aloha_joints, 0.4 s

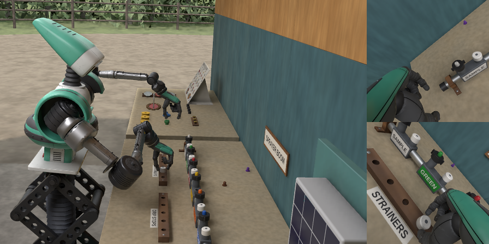R joints 55 17 -75 112 21 -87 62, 404 90 892, 0 0 -100, 94 35 1, 18, tips 15 23 124, 15 70 125, 6 43 74, -10 40 66, -22 39 60. L joints 65 100 -60 112 85 -53 16, 452 453 1027, 0 1 -100, -100 0 0, 30, tips 15 -16 124, 15 -78 125, 6 -44 74, -10 -40 66, -21 -39 59. Torso joints 280. Base. Camera 355 -1710 1632, 7 96 -28, 100 -6 4
[1.134, 1.744, -1.039, 1.952, 1.479, -0.923, 0.287, 0.31, 0.015, -0.016, 0.124, 0.015, -0.078, 0.125, 0.006, -0.044, 0.074, -0.010, -0.040, 0.066, -0.021, -0.039, 0.059, 0.965, 0.303, -1.313, 1.962, 0.374, -1.516, 1.075, 0.19, 0.015, 0.023, 0.124, 0.015, 0.070, 0.125, 0.006, 0.043, 0.074, -0.010, 0.040, 0.066, -0.022, 0.039, 0.060, 0.280, 0.000, 0.000, 0.000]

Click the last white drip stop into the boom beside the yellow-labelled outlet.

[1.134, 1.744, -1.039, 1.952, 1.479, -0.923, 0.287, 0.31, 0.015, -0.016, 0.124, 0.014, -0.078, 0.125, 0.006, -0.044, 0.074, -0.010, -0.040, 0.066, -0.021, -0.039, 0.059, 0.963, 0.303, -1.314, 1.960, 0.371, -1.511, 1.076, 0.12, 0.015, 0.028, 0.124, 0.015, 0.063, 0.125, 0.006, 0.043, 0.074, -0.010, 0.040, 0.066, -0.021, 0.039, 0.060, 0.280, 0.000, 0.000, 0.000]
